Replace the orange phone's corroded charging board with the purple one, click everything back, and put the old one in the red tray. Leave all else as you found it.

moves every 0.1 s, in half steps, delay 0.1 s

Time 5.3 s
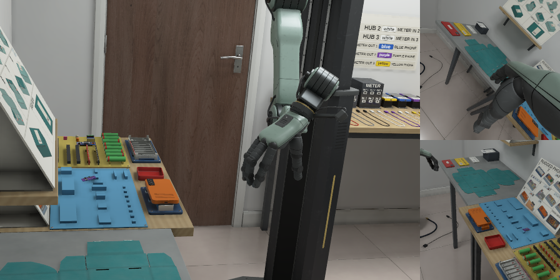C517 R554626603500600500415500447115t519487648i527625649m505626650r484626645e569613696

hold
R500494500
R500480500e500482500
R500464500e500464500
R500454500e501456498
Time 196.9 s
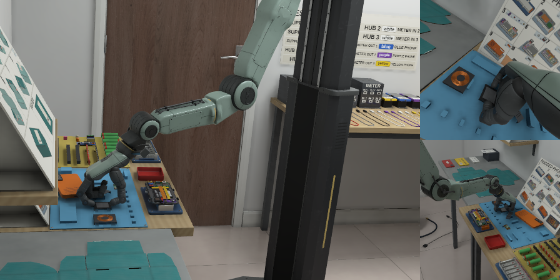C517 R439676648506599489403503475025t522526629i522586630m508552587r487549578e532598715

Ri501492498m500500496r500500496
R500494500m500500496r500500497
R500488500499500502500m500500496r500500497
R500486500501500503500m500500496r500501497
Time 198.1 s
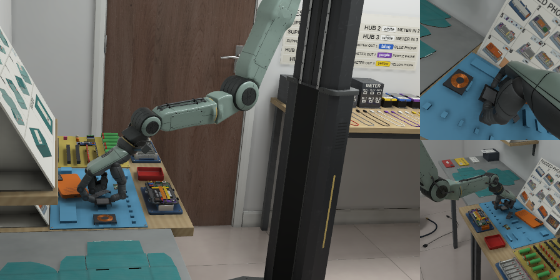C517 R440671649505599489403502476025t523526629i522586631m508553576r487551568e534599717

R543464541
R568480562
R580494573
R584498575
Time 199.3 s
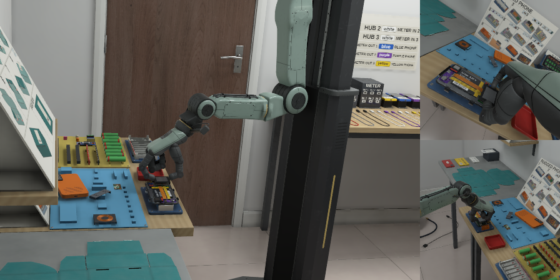C517 R478667685505599489403502476026t523526629i522586631m508554576r487551567e578605747

hold
hold
R500504500t500510497i502490497
R500510500t500515495i503486494
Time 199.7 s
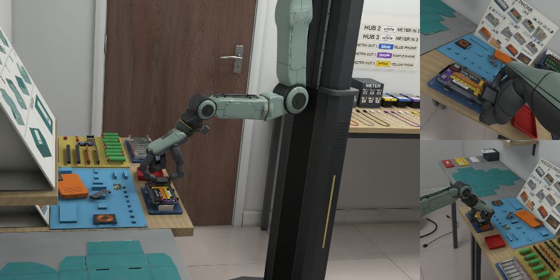C517 R479667685505599489403502475025t523526629i522586631m508554576r487551567e578605747

R500512500t500516495i503485494
R500510500t500512497i501488496
Rt501504499i500496499
R500502500t501500500i499500500
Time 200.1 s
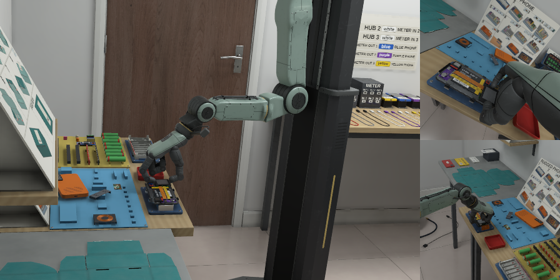C517 R478669685505599489403502475025t522525630i523586631m508554576r487551567e578605747

Rt501499500i500501500
Ri500502500
Rt500498499
Rt499497500i499504501
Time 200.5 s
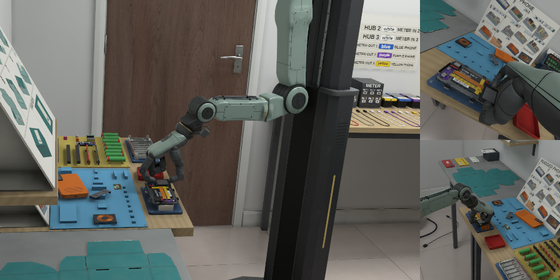C517 R478669685505599489403502475027t523524629i523586630m508554576r487551567e578605747

Rt499498500i499504501
Ri499505501
R500498500
R500494500499500502500i500504501
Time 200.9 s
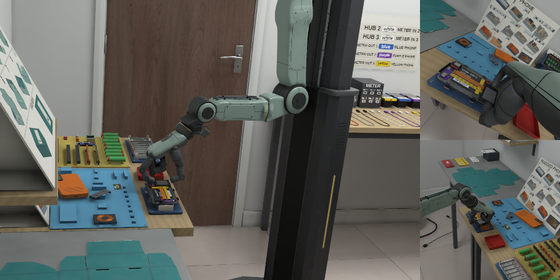C517 R479669685505599489403502475031t522522629i522590631m508554576r487551567e578605747

R500494500
R500496500501500503500i500499500m500499505r500498504
R500498500501500503500m500500507r500497507
Ri500498499m500500507r500497508
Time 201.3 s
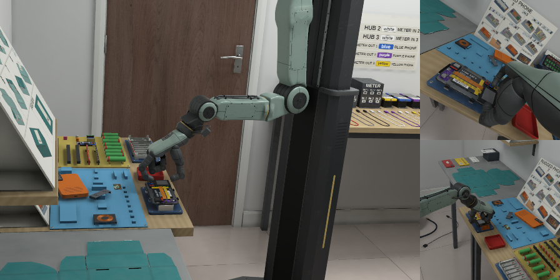C517 R478668685503599489403500475031t522522629i522591631m508553581r487549571e579605748

Rt500501499m500500507r500499507
Ri500498500m500499507r500500506
Rt500505499i500495500
Rt501508500i501492500
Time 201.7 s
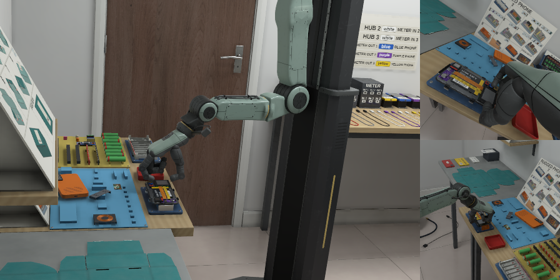C517 R478668685503599489403500475027t522524628i522588630m508553589r487548580e579605748

Rt501510500
Rt500506500i500495500
Rt500500501i500496500
Rt500499500
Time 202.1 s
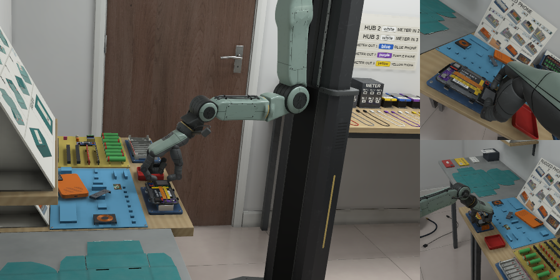C517 R478668685503599489403500475015t522533629i523580630m508553590r487548580e579605748

Rt500501500
Rt500499499
Rt500503499i501496499m500500499r500500498
Rt500501500i500499500m499500500r500500499
Rt500502500i500498500
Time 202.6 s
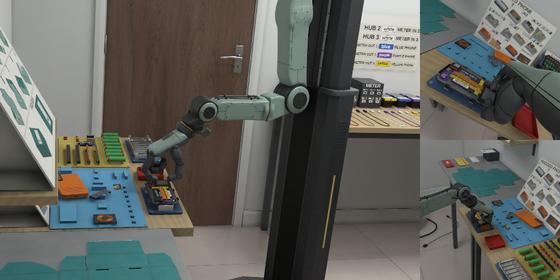C517 R478668685503599489403500475012t522534628i524577630m508552589r487548579e579605748

Ri500502501r500500501
Rt500501500
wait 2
R500506500
R500512500498500499500
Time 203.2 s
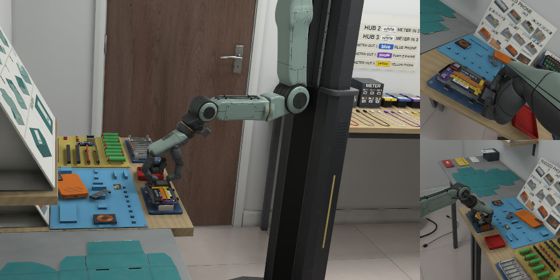C517 R478668685503599489403500475012t522535628i524578631m507552589r487548580e579605748

R500512500
R500512500
R503516499
R503518499t500499501i499500501
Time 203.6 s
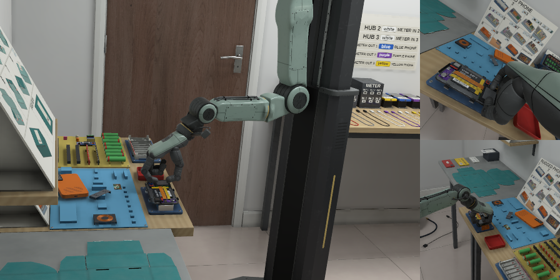C517 R478669685503599488403500476011t522535628i524578630m507552589r487548580e578605747

R503512499
R502502501t500499502i499501501
R502496501t500499502
R502490501i499501501
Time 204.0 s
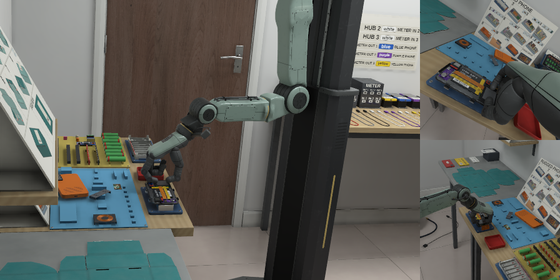C517 R478669685503599488403500475011t522535629i523578630m507552589r487548580e579605747

hold
hold
Rt500500499i500499499
hold
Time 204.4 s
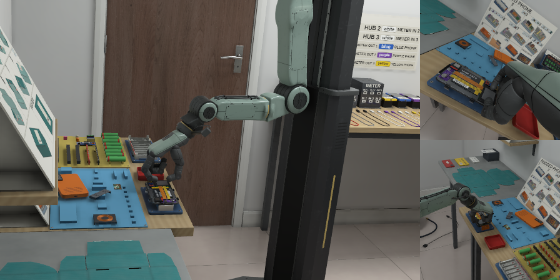C517 R479668685503599488403500475012t522534629i523579631m507552589r487548580e579605748

R499498497
R494488487
R484482472t500498500i500502500
R468486447t500494500i499506500
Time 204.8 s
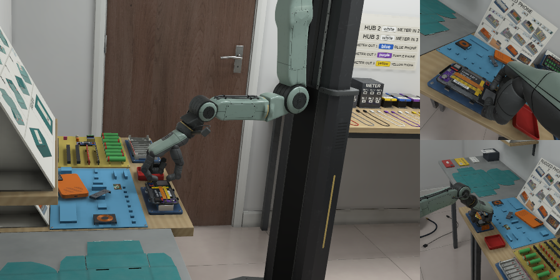C517 R478666683503599488403500475012t522534628i523578630m507552589r487548580e576606746

R455494426t500491501i499509500
R449498416t499490502i498510501
R449500416503500499500t496490507i498510507
R449498416t497493506i498507507m501500500
